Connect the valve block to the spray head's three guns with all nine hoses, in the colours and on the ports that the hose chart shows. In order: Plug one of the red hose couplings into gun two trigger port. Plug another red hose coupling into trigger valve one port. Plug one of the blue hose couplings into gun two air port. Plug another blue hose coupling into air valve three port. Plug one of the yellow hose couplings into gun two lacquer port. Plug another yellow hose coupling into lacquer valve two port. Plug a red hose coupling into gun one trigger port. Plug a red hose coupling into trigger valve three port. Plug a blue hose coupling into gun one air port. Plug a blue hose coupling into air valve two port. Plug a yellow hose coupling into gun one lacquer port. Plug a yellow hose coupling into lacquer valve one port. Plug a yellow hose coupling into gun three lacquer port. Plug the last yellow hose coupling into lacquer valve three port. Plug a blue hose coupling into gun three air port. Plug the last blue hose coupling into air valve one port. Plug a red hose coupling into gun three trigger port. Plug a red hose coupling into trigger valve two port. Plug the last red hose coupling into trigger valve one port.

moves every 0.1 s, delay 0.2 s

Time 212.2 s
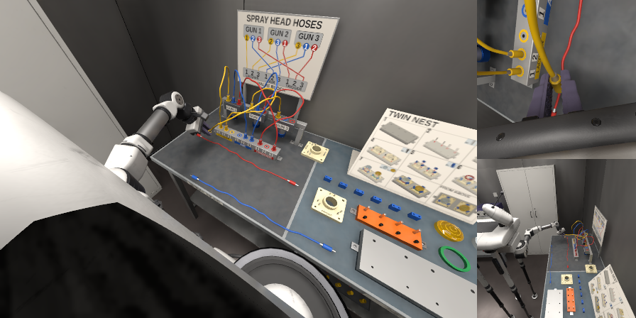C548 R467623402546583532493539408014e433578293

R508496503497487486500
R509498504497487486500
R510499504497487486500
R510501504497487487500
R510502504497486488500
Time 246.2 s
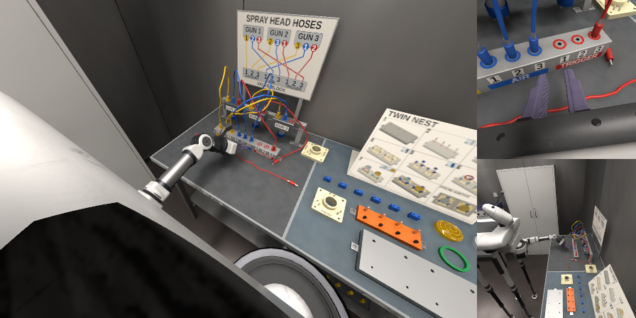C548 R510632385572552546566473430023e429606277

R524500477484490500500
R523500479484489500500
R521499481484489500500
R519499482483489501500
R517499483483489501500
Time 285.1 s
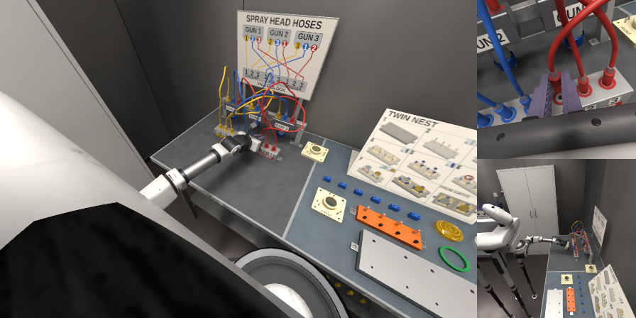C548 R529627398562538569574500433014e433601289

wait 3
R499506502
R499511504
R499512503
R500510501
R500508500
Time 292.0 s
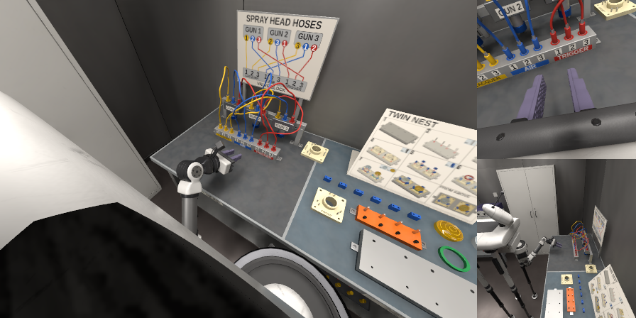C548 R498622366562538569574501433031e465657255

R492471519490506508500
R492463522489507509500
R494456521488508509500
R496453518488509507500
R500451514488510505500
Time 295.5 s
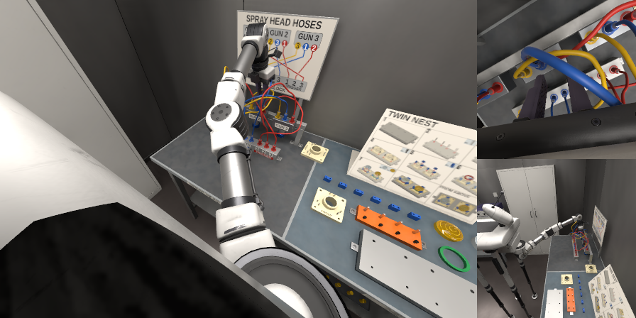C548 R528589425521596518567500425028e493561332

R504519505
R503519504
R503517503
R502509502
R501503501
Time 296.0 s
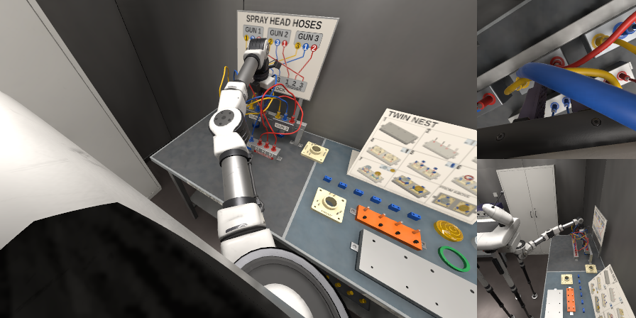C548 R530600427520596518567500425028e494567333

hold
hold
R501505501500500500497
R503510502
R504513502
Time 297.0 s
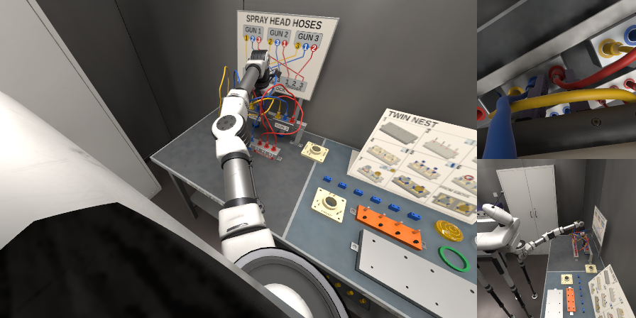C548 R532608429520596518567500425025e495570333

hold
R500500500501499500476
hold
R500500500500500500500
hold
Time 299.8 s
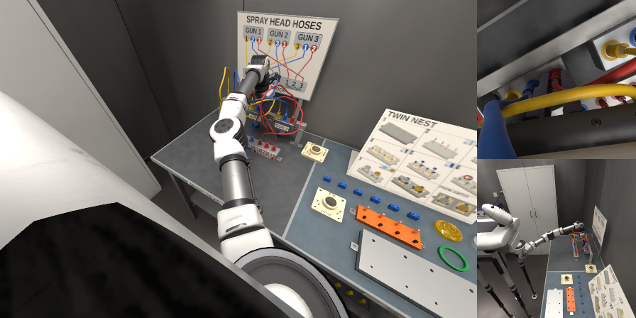C548 R533611430521596520567501426014e493573334

hold
hold
R501508501
R501498501
R501495500
hold
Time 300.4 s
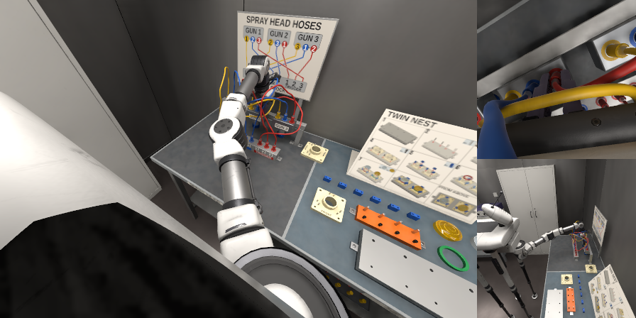C548 R533610430521596520567501426014e494572334

R501495500
hold
hold
R501498500
R501500500501500499511
hold
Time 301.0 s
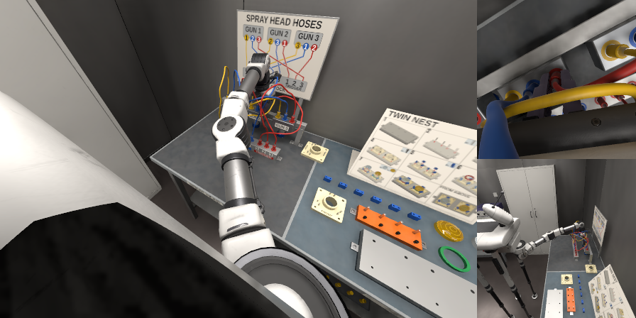C548 R532610429520596518567500426014e495571333

R501501500
hold
hold
hold
R499500500
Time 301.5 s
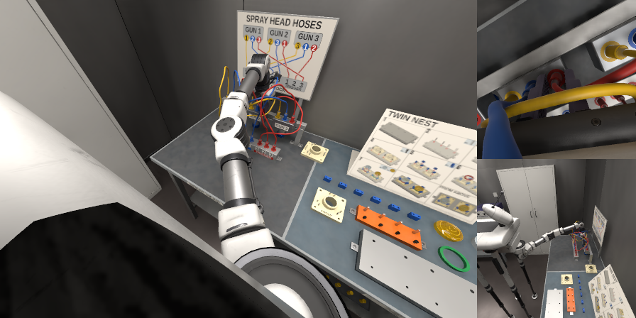C548 R533610429521596519567500426025e494572333

R498495499
R497490498
R497487497
R497487497
R497488498
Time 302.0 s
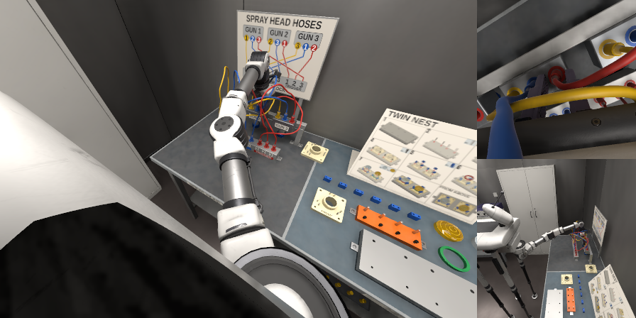C548 R532607428521596519567500426025e493571333

R498489498
R499492498
hold
hold
hold
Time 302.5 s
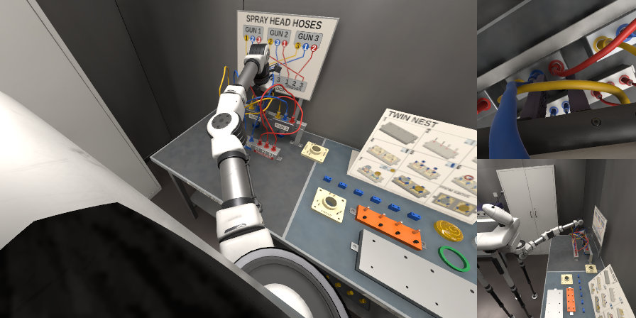C548 R531602427521596519567500426025e492568333

hold
R500500500500500500506
R498498500
R497496500
R497495500
R497495499
R497496499
R496496500
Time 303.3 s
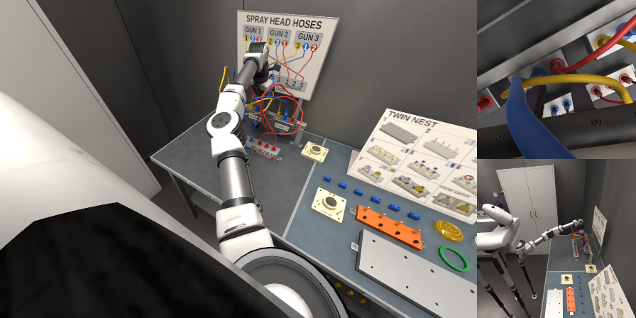C548 R530601427521596519567500426031e492567332

R497495500
R497495499
R497495499
R496495500
R497495500
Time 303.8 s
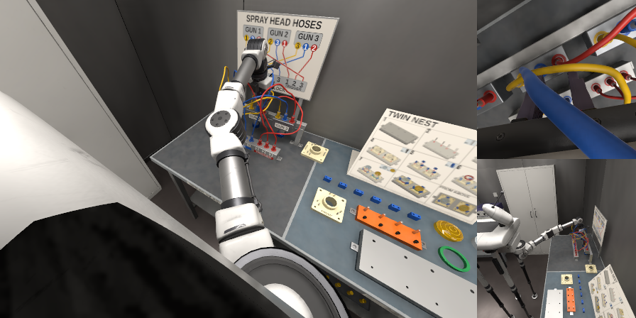C548 R528598427521596519567500426031e491566332

R497495499
R497495499
R497495499
R497495500
R497495500
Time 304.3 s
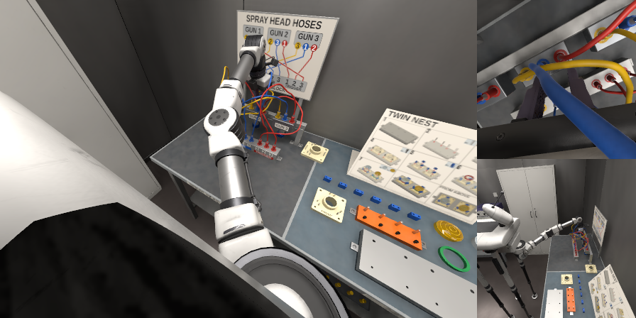C548 R526596427521596519567500426031e491564332

R497495499
R497494499
R497494499
R497494499
R497494499
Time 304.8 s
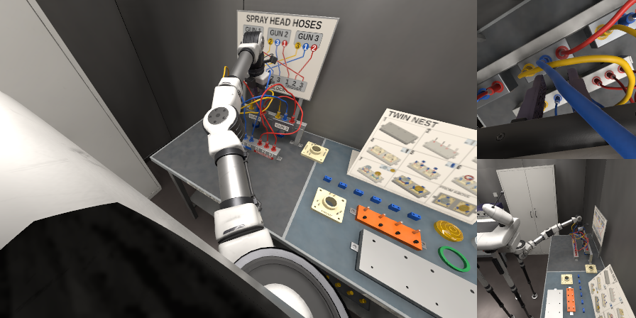C548 R525593426521596519567500426031e491563331

R497494499
R497494499
hold
hold
hold
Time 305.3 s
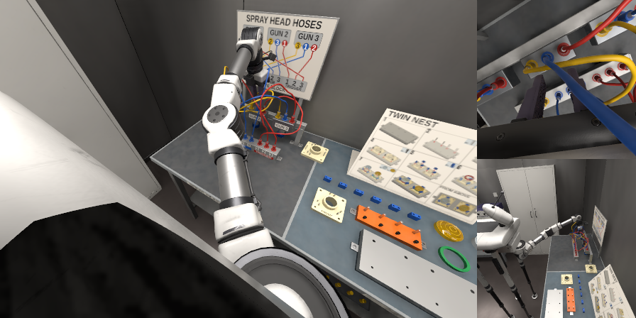C548 R523591426520596519567500426031e491561331

R499509499
R497519499
R493521500
R490517501e492513501
R487511502
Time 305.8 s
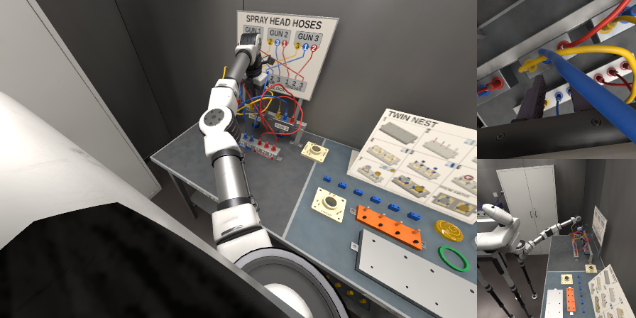C548 R522595426520596519567501426031e488564331

R484505502
R483501502
R486500501
R492500501
hold
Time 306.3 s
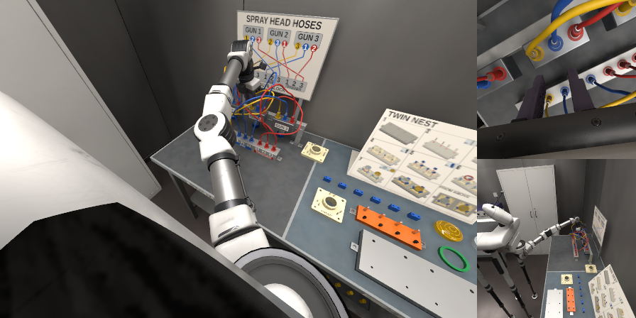C548 R514599427521596519567500426031e484567331

hold
hold
R501499499
R503498499
R504497498
R505497498
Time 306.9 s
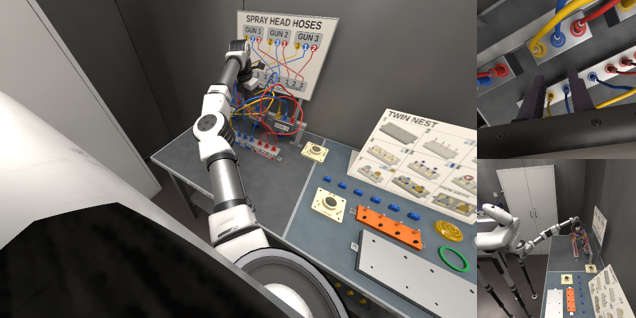C548 R513599427521596519567500426031e484567331

R505498498
R505498498
R505497498
R504497499
R505497499
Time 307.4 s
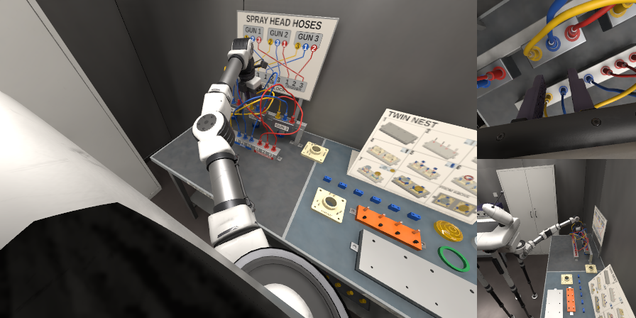C548 R516597426521596519567500426031e484567330

R504497498
R503496498
R500495499
R499494499
R499494499
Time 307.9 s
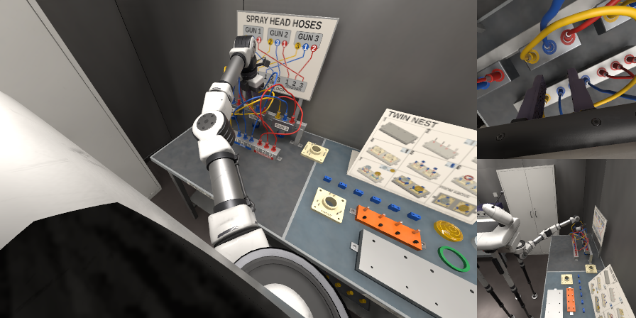C548 R518595425521596519567500426031e484566330

R499493499
R499493499
R499494498
R498494499
R498494499
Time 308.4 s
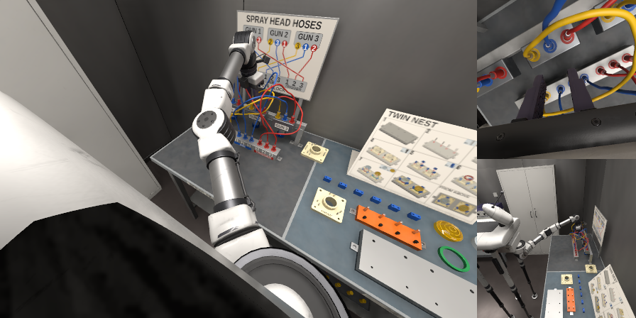C548 R517593425521596519567500426031e484565330

R499494499
R499494499
R499493499
R498493498
R498492498
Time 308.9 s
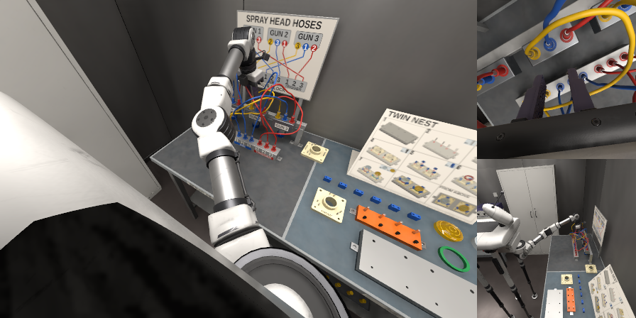C548 R517590424521596519567500426031e484563330

R500500500
hold
hold
R499499500500500501500
hold
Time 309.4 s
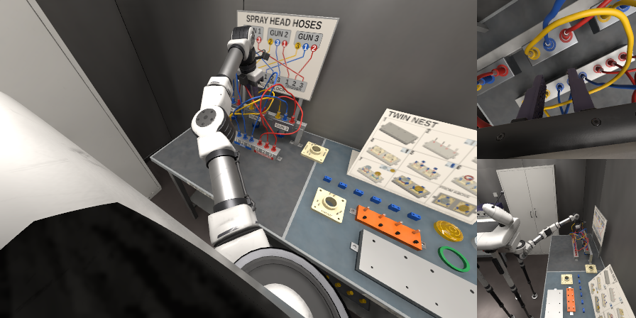C548 R517590424522596519567499426031e484563330

R500499500
hold
R501502500501503502500
R502506501502506502500
R505508502503510503500
R506508502503513503500
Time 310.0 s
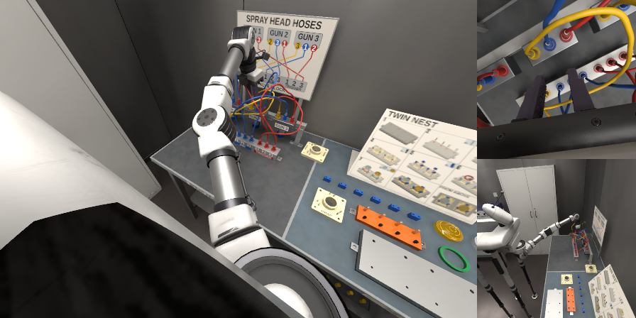C548 R517590424521596518566500425031e485563330

R507506502503516503500
R508504502503517503500
R508501502504517503500
R508500502504516503500
R507500502503515503500
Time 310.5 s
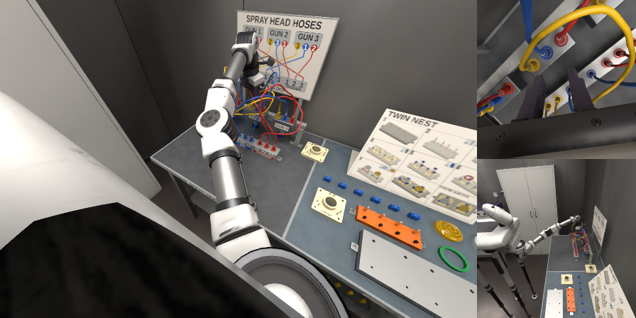C548 R521593425521596518542508409031e487564331

R507500502503515503500
R506500501503512502500
R504500501502508502500
R502500501501505501500
hold
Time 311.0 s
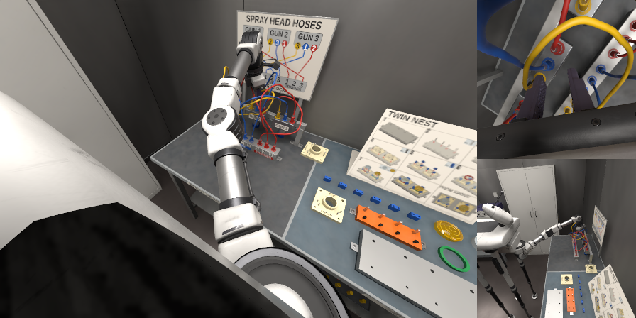C548 R524593426521596519518515403031e490564331

hold
R499492498500499500520
R499483496
R499478495500500500500
R498478495
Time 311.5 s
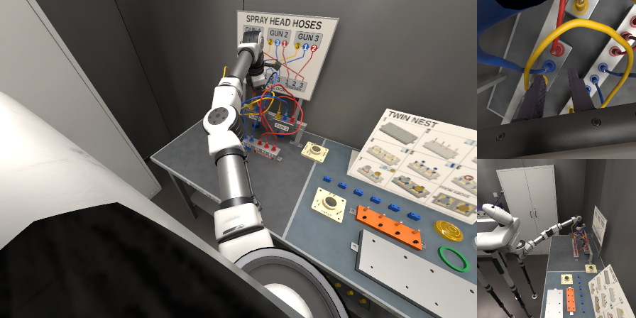C548 R524591426520596519514516402031e491562331

R498479496501500500500
R499478496501500499500
R499477495502500498500
R499473495505500497500
R498464494508500495500
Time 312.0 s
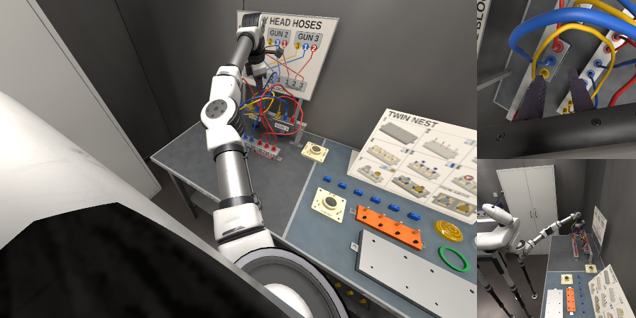C548 R524579423521596520514517403042e490556330

R498457491511500493500
R496459481512500493500
R492468470511500493500
R488482461508500494500e447517478
R486495454505500496500
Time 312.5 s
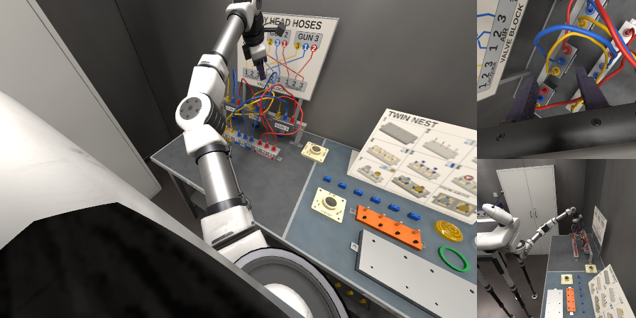C548 R523561418530589535516531406051e476553325

R486502451504501497500
R486503450503501497500
R485503451503500497500
R486503451503500497500
R487503454502501498500
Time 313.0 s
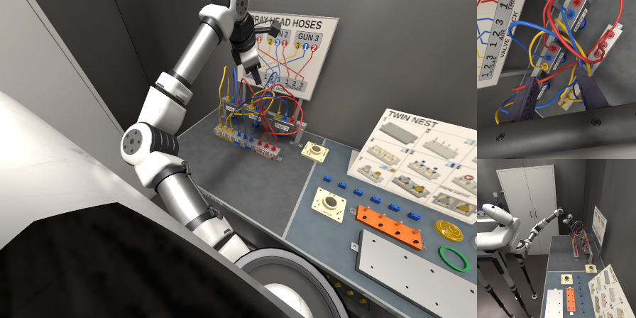C548 R516557394536582545519541411051e449563311

R488503458502501498500
R490502467502500498500
R493502478
R497501489
hold
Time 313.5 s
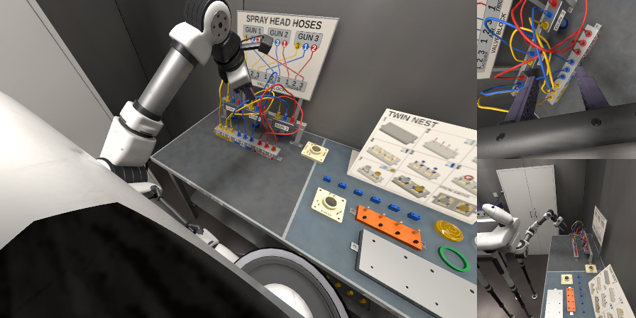C548 R509558371539577550521546414051e435572296

R500501500
hold
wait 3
R499501500
hold
hold
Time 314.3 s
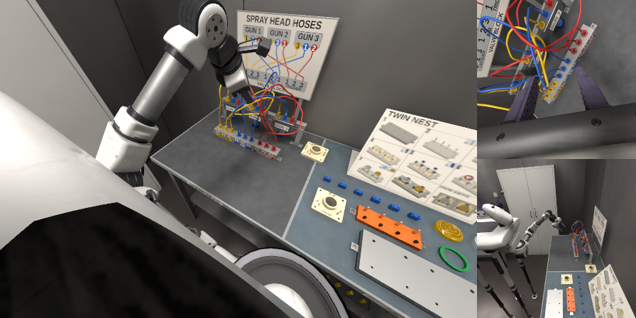C548 R508558368540577550521545413051e434572294

hold
hold
hold
hold
hold
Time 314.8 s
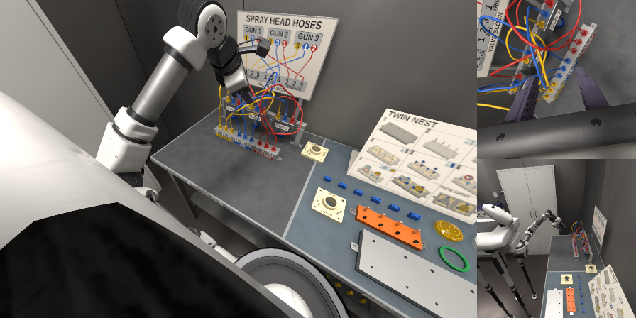C548 R508558368540577550521545413051e434573294

hold
hold
hold
hold
hold
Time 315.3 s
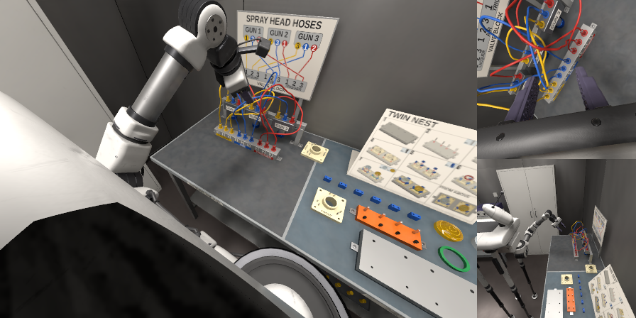C548 R508558368540577550521545413051e434573294

done
